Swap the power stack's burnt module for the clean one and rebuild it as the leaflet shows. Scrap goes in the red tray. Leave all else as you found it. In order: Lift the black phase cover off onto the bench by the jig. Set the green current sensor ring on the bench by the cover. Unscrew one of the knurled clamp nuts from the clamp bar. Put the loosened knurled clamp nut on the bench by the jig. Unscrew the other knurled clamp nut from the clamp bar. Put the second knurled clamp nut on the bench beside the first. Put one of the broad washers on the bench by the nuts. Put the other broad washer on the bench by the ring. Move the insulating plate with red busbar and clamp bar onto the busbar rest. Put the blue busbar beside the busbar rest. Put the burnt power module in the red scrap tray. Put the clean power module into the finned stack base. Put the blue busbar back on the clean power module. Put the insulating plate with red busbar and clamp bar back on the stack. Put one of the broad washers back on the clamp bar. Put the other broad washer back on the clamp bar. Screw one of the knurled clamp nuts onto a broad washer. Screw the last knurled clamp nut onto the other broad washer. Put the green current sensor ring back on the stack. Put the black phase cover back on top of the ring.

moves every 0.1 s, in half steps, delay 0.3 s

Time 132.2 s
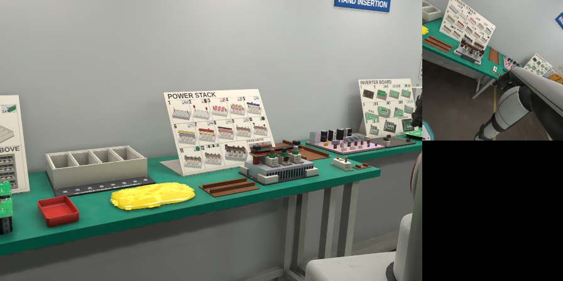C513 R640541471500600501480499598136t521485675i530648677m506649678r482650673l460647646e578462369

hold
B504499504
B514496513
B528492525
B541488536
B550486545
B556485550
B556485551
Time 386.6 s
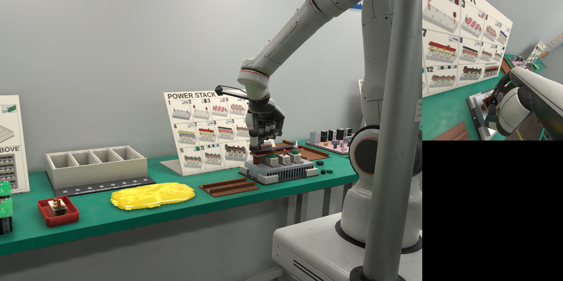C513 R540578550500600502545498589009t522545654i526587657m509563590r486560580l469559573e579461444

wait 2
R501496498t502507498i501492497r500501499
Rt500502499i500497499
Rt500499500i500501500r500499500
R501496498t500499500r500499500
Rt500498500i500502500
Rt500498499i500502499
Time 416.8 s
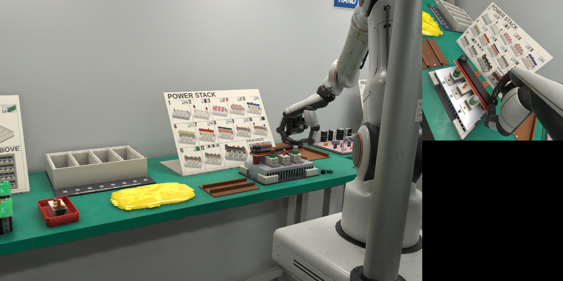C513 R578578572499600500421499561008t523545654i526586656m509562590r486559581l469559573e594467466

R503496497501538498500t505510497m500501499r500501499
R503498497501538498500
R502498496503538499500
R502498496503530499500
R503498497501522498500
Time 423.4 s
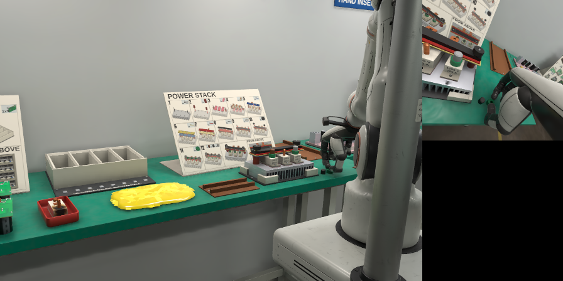C513 R608599565499600504490496599003t525548654i526583657m509562594r486558584l470558576e596465459

R500500500
hold
Rm500500499r500502499
R500496500
R500486500
R500470500
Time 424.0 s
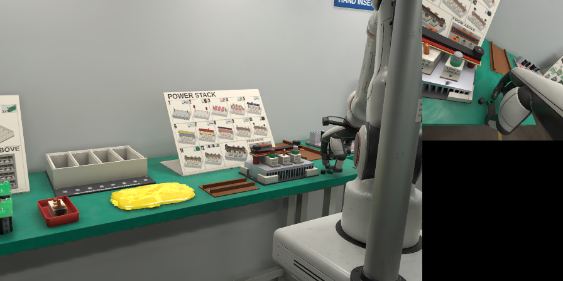C513 R608599565499600504490496599004t525548654i526583657m509564589r486560580l469559572e596465459

R498456499
R499440497500502500500
R494424498
R489412495500506500500
R479414494498510499500
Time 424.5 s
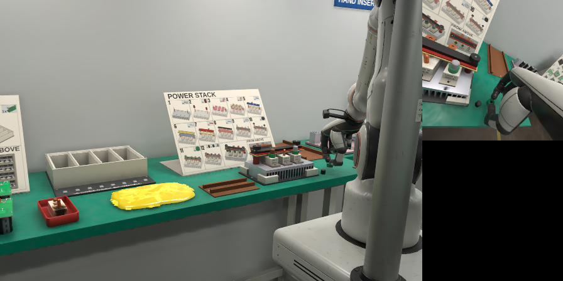C513 R607592565499600504490496599004t525548654i526583657m509564589r486561579l469559572e595463455

R469418492498514499500
R463446489498516499500
R459476490498518499500
R457488489498518499500
R455488488500518500500
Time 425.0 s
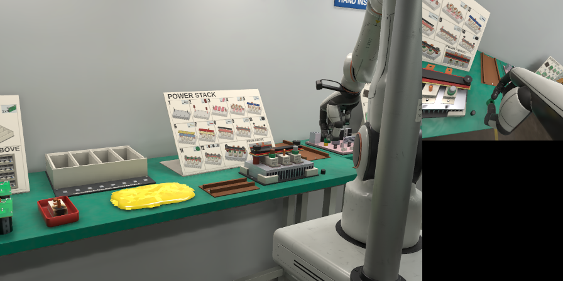C513 R602570563500600504500496600004t525548654i526583657m509564589r486561579l469559572e590460439

R455494488500520500500
R455498488498520499500
R455498488500520500500
R456498486500520500500
R446500485498524499500
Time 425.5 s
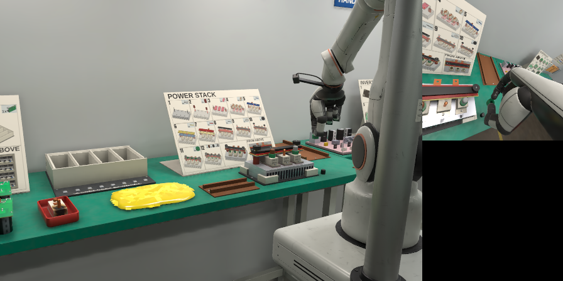C513 R590568560501600504518496598004t525548654i526583657m509564589r486561579l469559572e588460432

R430502482498532499500
R424502480500534500500
R428508481500532500500
R440518484500528500500
R463534489497516501500
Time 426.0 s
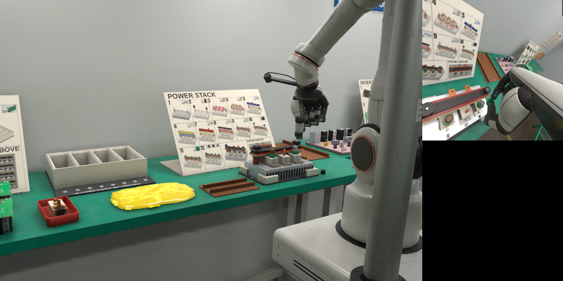C513 R574567556502600504542496591004t525548654i526583657m509564589r486561579l469559572e588460431

R485536494
R499522497497500501500
R501506498
hold
hold
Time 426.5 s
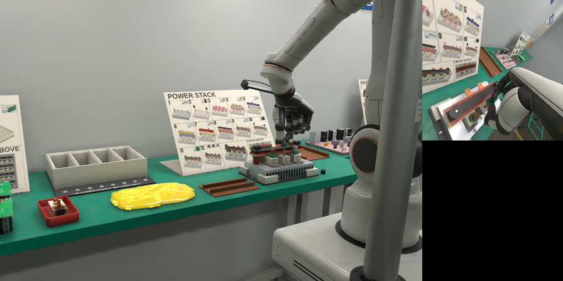C513 R563574553502600503557496582004t525548654i526583657m509564589r486561579l469559572e584460439

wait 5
R503500499
hold
hold
R502498501
hold
hold
hold
hold
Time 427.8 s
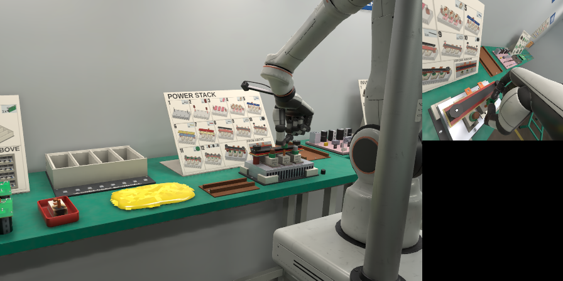C513 R564574553502600503557496582004t525548654i526583657m509564589r486561579l469559572e584460439

R502500496
R503502497
R503506499
R501508498
R501508498
R500508500
R500510500
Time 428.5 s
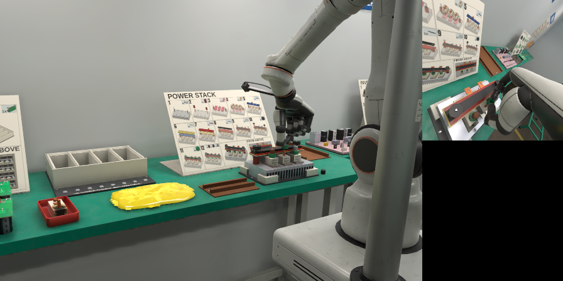C513 R564575553502600503557496582004t525548654i526583657m509564589r486561579l469559572e584460439

R501510498
R503510499
R503508499
R500508500
R500508500
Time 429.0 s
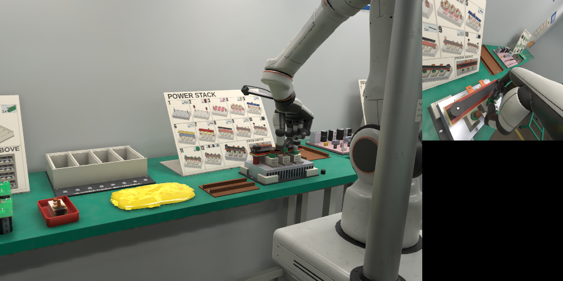C513 R564578553502600503557496582004t524548654i526583657m509564589r486561579l469559572e583460441

R500508500
R501506498
hold
hold
hold
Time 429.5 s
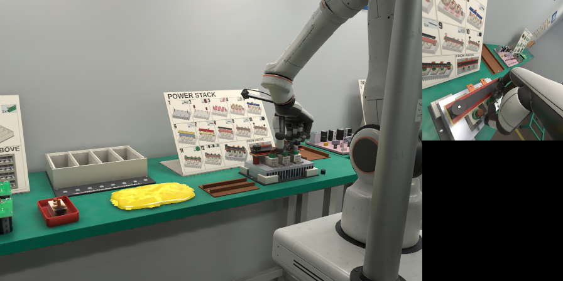C513 R564581553502600503557496582004t524548655i526583657m509564589r486561579l469559572e583461442

R502500501t500502499i500498499
Rt501500500i500499500
Rt500499500i500501500
R501500498t500498500i500502500
Rt500497500i500503500
Ri499505500m500499505r500499502l500499502
Rt500499500m500498510r500497509l501497507
